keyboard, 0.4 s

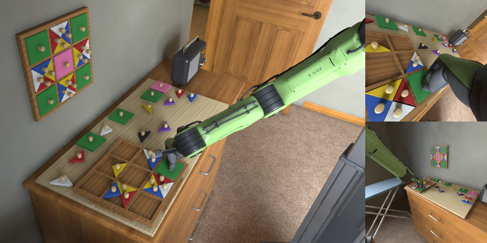R 45 755 737, -1 100 1, -21 -1 98, 2, tips 15 34 125, 15 60 126, 7 44 71, -10 40 64. Base. Camera 802, 7 61 79, 99 -11 0

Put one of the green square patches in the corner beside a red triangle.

> r2 z2 thumb 0 -5 1 index 0 5 1
